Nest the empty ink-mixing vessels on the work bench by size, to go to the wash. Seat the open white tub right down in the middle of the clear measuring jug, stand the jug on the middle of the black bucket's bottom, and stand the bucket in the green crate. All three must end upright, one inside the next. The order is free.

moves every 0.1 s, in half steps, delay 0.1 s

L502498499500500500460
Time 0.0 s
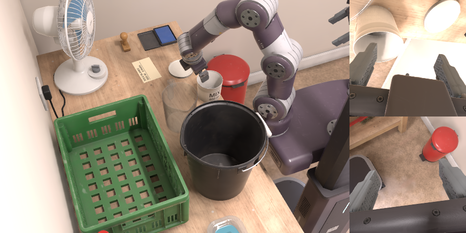C551 R646766563441578520505479598094e667665512 L516767519514588546448467579094e550666469

L503500498497498499460
R501498497 L507500496491494501460
L513502494485490503472
R502498499 L517504494478486502500
L521504491473482503500
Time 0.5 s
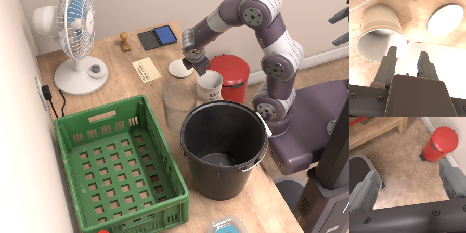C551 R646766563441578520505479598094e667665512 L519768518510593535442477578036e553664470

L522504490472480504500
L524504489472478504500
L524504489472478504500
L524502489471480502500
L521502489473480503500
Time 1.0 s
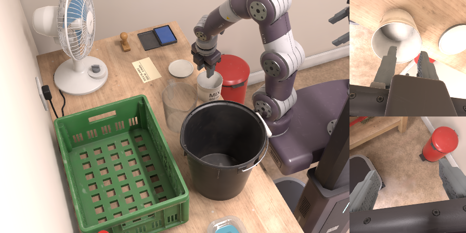C551 R646766563441578520505479598094e667665512 L524769516502599513430492571036e557663472

L518502491478482502500
L513502491482486502500
L508500495
L503498498497498499500
hold
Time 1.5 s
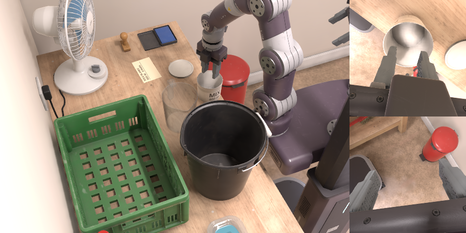C551 R646766563441578520505479598094e667665512 L527769515500600500423500564036e558663474

hold
L500502500
L499512503
L500524504
L502536503
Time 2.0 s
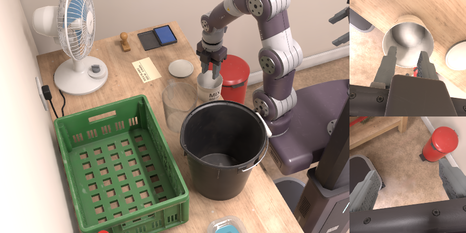C551 R646766563441578520505479598094e667665512 L527772516500600500423500564036e556664476

L501542502
L500540500
L500532500
L501518497
hold
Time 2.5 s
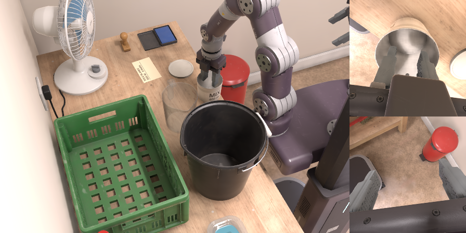C551 R646766563441578520505479598094e667665512 L527781516501600500423500564036e552667482

hold
hold
hold
hold
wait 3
L502496499500500500533
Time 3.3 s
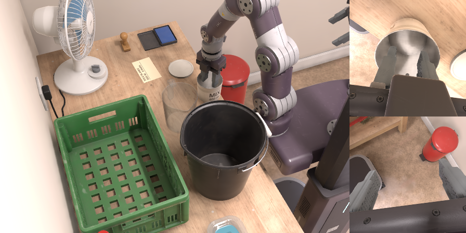C551 R646766563441578520505479598094e667665512 L528781516500600500423500564036e552667482

hold
L499496498
L499498498
hold
hold
hold
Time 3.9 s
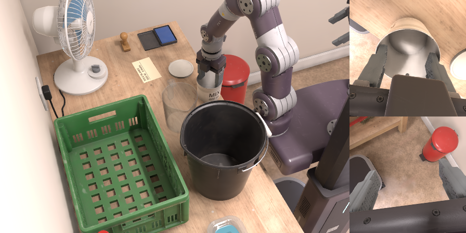C551 R646766563441578520505479598094e667665512 L528781516500600500423500564063e552667482

R501496497 L501496497
R501490497e500492500 L501490497e500490500
R499480498e501482502 L502480499e499480503
R500472500e501472502 L500470500e499470503
R502464499e501464502 L499462498e500464500
R502454499e499456498 L501454497e502458499
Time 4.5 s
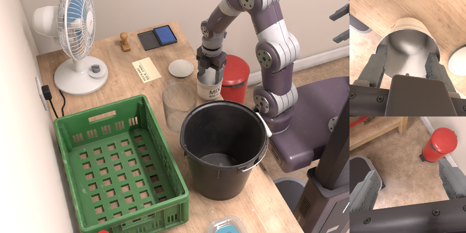C551 R646759563441578520505479598094e667659512 L527773516500600500423500564063e553661482

R501446497e498452494 L502446499e504452495
R499446498e498452494 L502446499e504452495
R499448498e498454497 L499450498e503454498
R501454497e500456500 L499454498e500456500
R501456497e501456502 L499456498e501456502
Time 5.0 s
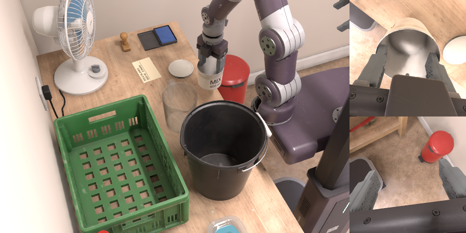C551 R646746563441578520505479598094e667646511 L528761516500600500423500564063e553649481

R500456500e501456502 L502456499e499456503
R500454500e500456500 L502454499e501456502
R501454497e500456500 L501454497e502456499
R501456497e501456502 L499458498e498458501
R501456497e501456502 L499456498e499456503
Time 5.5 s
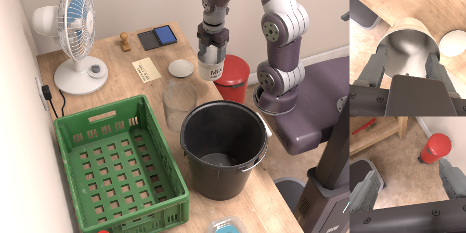C551 R646735563441578520505479598094e667635511 L528750516500600500423500564063e553637481

R499456498e500456500 L500454500e501454502
R500454500e500456500 L502454499e502454499
R502454499e500456500 L501454497e502456499
R501456497e500456500 L501454497e500456500
R501456497e501456502 L501456497e499456503
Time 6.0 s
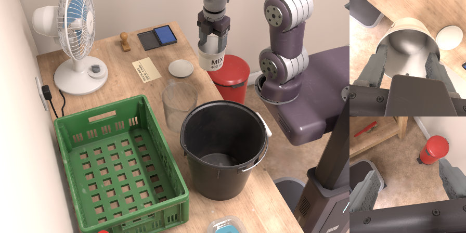C551 R646723563441578520505479598094e667623511 L528738516500600500423500564063e553625481

R501454497e501456502 L502456499e499456503
R501452497e499454498 L500452500e502456499
R499454498e500456500 L499454498e502456499
R499458498e501458502 L501458497e499458503
R502456499e501458502 L501456497e499456503
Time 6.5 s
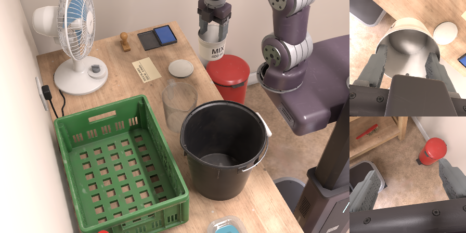C551 R646710563441578520505479598094e667611511 L528725516500600500423500564063e553613481

R502458499e501458502 L500458500e499458503
R501466497e503460508 L501466497e497462507
R499476498e504468509 L501476497e495470508
R500484500e500482504 L499484498e498482504
hold
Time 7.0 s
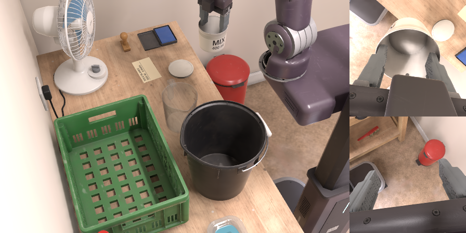C551 R646703563441578520505479598094e667602513 L528718516500600500423500564063e552605482

hold
hold
hold
R501498497 L490502485500492500500
L478508469500484500500
L459516448500476500500
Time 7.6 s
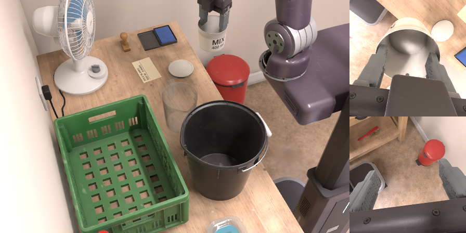C551 R646703563441578520505479598094e667602513 L526719514501600500421500561063e551605481

L447524432498470501500
L439530423498466501500
L437536421499464503500
L441542426499462503500
L445546433498462501500
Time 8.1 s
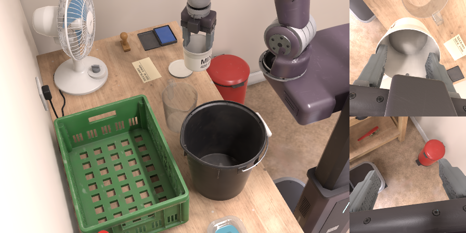C551 R646703563441578520505479598094e667602513 L512727496500600501407500536063e538609477

L452548440498464501500
L459546448498466501500
L470538460498472501500
L481528474499480503500
L491514487499490503500
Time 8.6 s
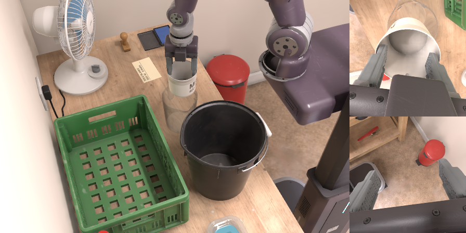C551 R646703563441578520505479598094e667602513 L501739483501600500400501507063e525617474

hold
hold
L503498501
hold
hold
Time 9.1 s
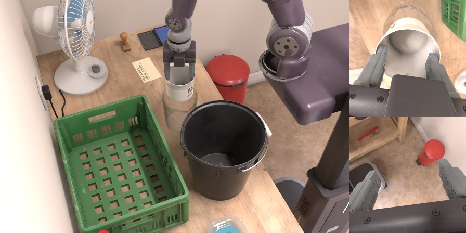C551 R646703563441578520505479598094e667602512 L500740482500600500400500504063e525617474

hold
L500516500
L500536500
L500560500
L498578501
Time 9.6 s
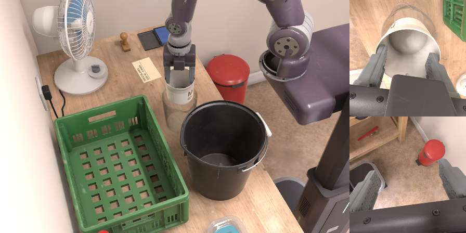C551 R646703563441578520505479598094e667602512 L500748482500600500400500504063e519623476

L500590500
L500596500
L500592500
L502582499
L503562498
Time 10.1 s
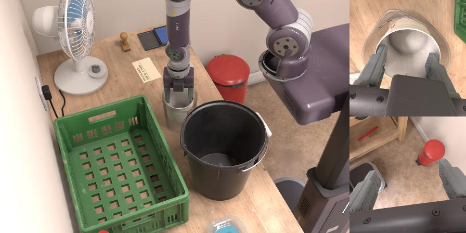C551 R646703563441578520505479598094e667602512 L500772482501600500400501504063e507645480

L502544499
L502530499
L502522499
hold
L502504499
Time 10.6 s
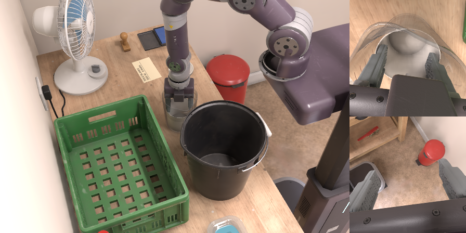C551 R646703563441578520505479598094e667602513 L500780482500600500400500504063e504652481

hold
hold
L502502499500500500490
hold
hold
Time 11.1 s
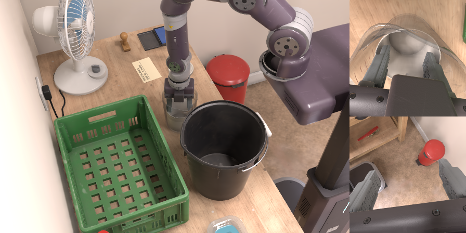C551 R646703563441578520505479598094e667602512 L500780482500600500400500504053e504653481

L500494500
L502482499
L502468499
L503452501
L501440502
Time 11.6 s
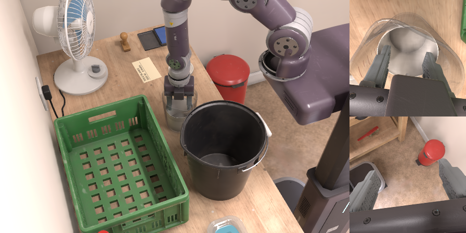C551 R646703563441578520505479598094e667602512 L500774483500600500400500504053e506647480

L502444499
Re500502500 L502458499e508462497
L502478499
hold
hold
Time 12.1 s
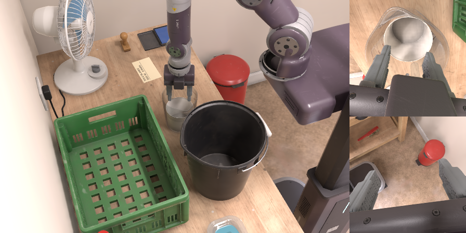C551 R646703563441578520505479598094e667602512 L500766483500600500400500504053e509638480

hold
L502496499500500500540
hold
hold
hold
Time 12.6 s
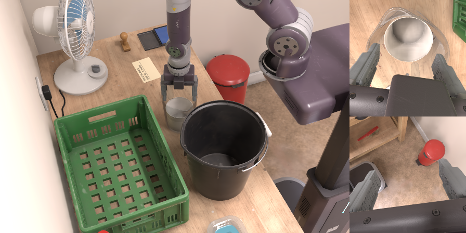C551 R646703563441578520505479598094e667602512 L500765483500600500400500504088e509638480

hold
L502494499
L502478499
L500458500
L499430503
L500406507500502500500
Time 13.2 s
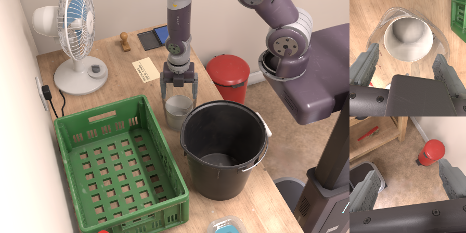C551 R646703563441579520505479598094e667602512 L500759483500600500400500504089e513630478

L498394508500504500500
L498390508
L497388509500502500500
L498386508500504500500
L502388499
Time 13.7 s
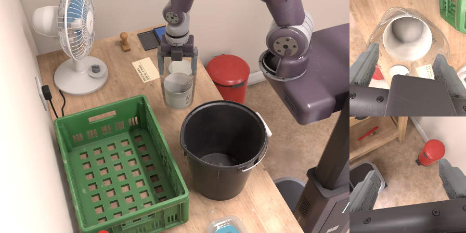C551 R646703563441578520505479598094e667602512 L499731486500600500400500507089e532610473

L507390488500504500500
L518396469500504500500
L529408448500504500500
L539430427500504500500
L545452411500504500500
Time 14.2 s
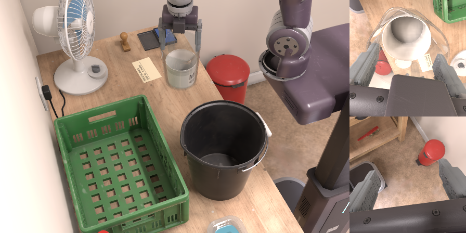C551 R646703563441578520505479598094e667602512 L503705478500600500401500511089e554599462

L550474404500504500500
L553490402499504498500
L553498402
L552500400497504499500
L552500400
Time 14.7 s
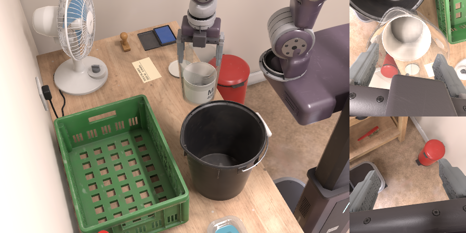C551 R646703563441578520505479598094e667602512 L516700453500600501401500514089e570597458

L552500400497504499500
L552500403
L549502409496502498500
L539502427496502498500
L527500447
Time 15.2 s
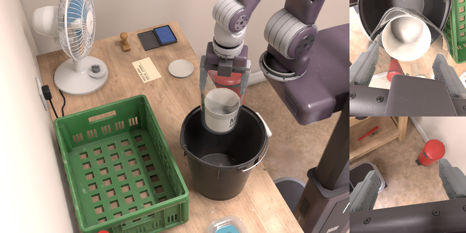C551 R646703563441578520505479598094e667602512 L529701428499600501401499517089e572598459

L515498471499502498500
hold
hold
hold
L499516498
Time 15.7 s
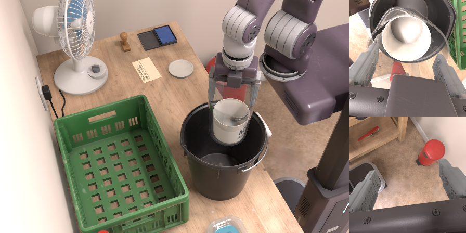C551 R646703563441578520505479598094e667602512 L532701423500600500402500518089e571598458

L498538497
L496562498
L495580496
L496592498
Re500498500 L498596497e432544439
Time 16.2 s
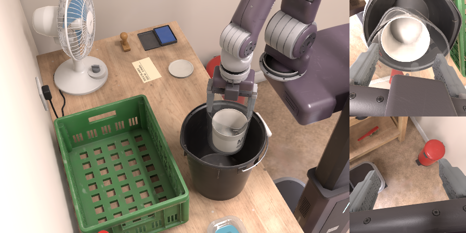C551 R646703563441578520505479598094e667602512 L531719423500600500402500518089e557601446

Re500496500 L499600498e431556440
L501600502
L501598502
L500598500e420578428
L500594500e423584433
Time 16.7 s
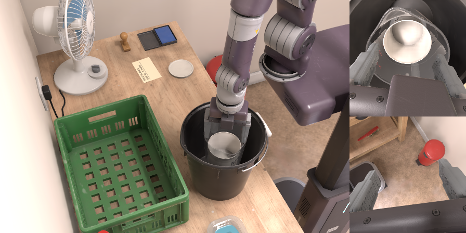C551 R646703563441578520505479598094e667602513 L531744422500600500402500518089e537619428

L500586500
L501568502
L503546501
L503530501
L503522501
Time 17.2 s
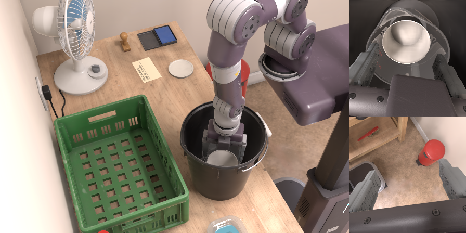C551 R646703562441578520505479598094e667602513 L531763422500600500402500518089e527636418

L501512502
hold
hold
hold
L498502501500500500490
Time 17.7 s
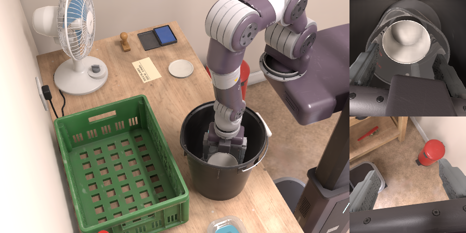C551 R646703563441578520505479598094e667602513 L531764423500600500402500518089e526637418

L498502501500500500490
L500500500500500500490
L500494500499500498471
L501478502
L500460504498500501500
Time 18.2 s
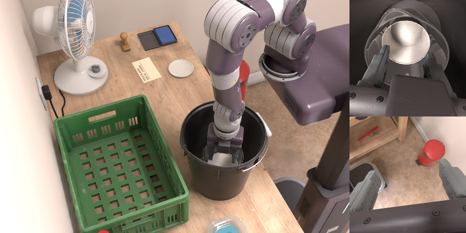C551 R646703562441578520505479598094e667602513 L531764422501600500402501518050e527635419

L493434514491506504500
L482414524482514505500
L474402533475518506500
Re499500498 L470402538474520507500e527412604
L466412543471522507500e540428607
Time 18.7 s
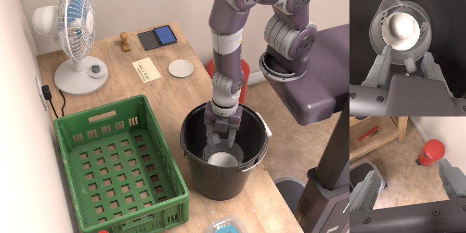C551 R646703563441578520505479598094e667602513 L526741428495598483404500530050e532614440

L461428547471524507500e549450602
L461454551471524507500e530478588
L463478553471522507500e504504576
Re498500497 L458500553471522507500e485524574
Re500498500 L458514553474520507500e479538571
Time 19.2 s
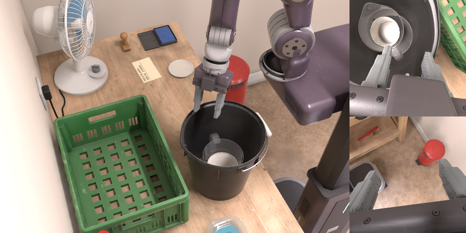C551 R646703563441578520505479598094e667602512 L517730440484591461412505546050e537610463

Re501496502 L466516543480516506500e477536560
Re502498503 L476512532486512504500e480526544
L488506515
L498502504
hold
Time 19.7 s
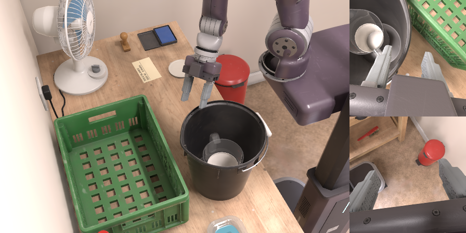C551 R646703563441578520505479598094e667602513 L510733448477583450417509555050e533616473

L501498497500502500500
hold
L499502498
L495514492
L488528481
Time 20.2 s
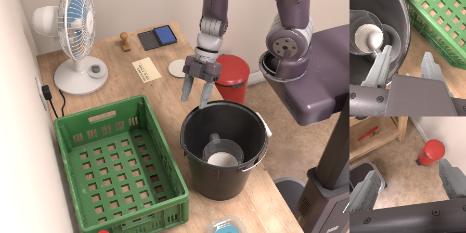C551 R646703563441578520505479598094e667602513 L509734448476583450417509556050e531617473

L484544472
L483554466
L484554465
L486550466
L489538476
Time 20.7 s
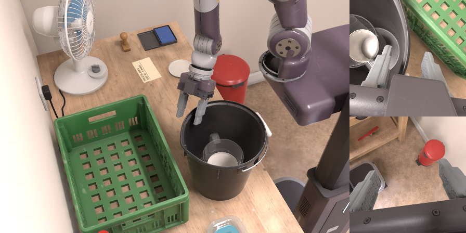C551 R646703563441578520505479598094e667602513 L505747440476584450417510555050e521630468

L494526483
L497512492
hold
L502498499
hold
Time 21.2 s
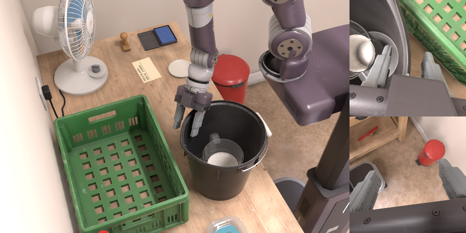C551 R646703563441578520505479598094e667602513 L504752437476584451417509556050e518634466

L502500499
L499502498
L499502498
L501502497
hold
hold
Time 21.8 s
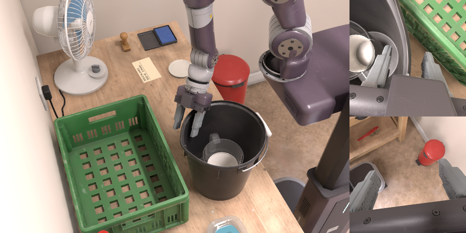C551 R646703563441578520505479598094e667602513 L504752437476584451417509555050e518634466

L501500497500500500460
L501500497500500500460
L499500498498500501462
hold
L500498500
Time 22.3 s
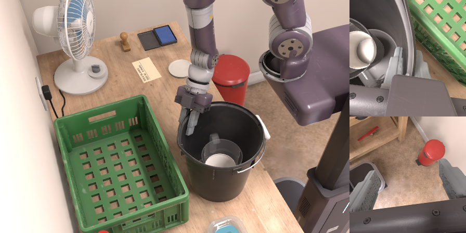C551 R646703563441578520505479598094e667602513 L504752437476584451417509555018e518634466

L502482499
L504460502
L513432506498502497500
L519410511499504498500
L521398515
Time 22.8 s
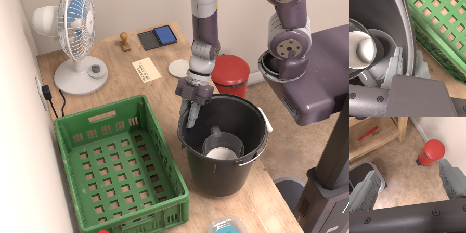C551 R646703563441579520505479598094e667602513 L506737439476584451418509556018e527621466

L517394515498504501500
L504394514498506501500e601426487
L487396513498506501500e609444480
L463406509498506501500e581462481
L439418506498508501500
